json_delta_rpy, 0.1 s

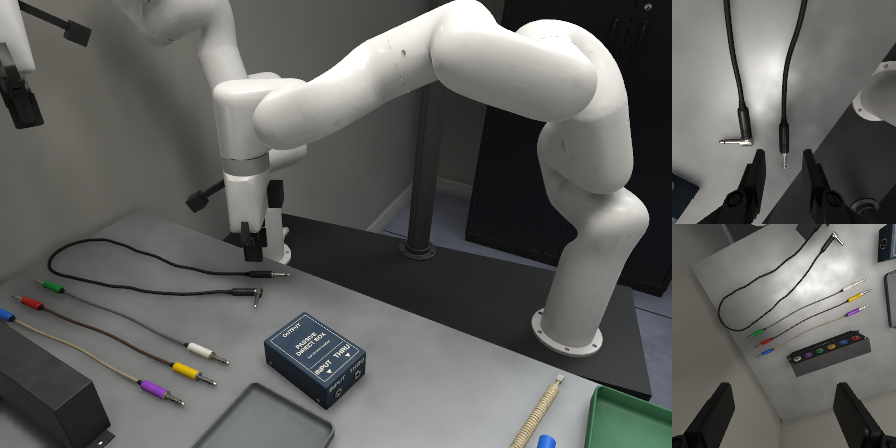R 420 -450 355, 0 0 -100, 52 85 0, 89. L 244 -227 80, 0 0 -100, -94 -33 0, 36. Camera 828 165 557, -78 -32 -54, -37 93 0

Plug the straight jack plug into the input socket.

{"left": {"position": {"x": -0.2, "y": 0.3, "z": -4.1}}}
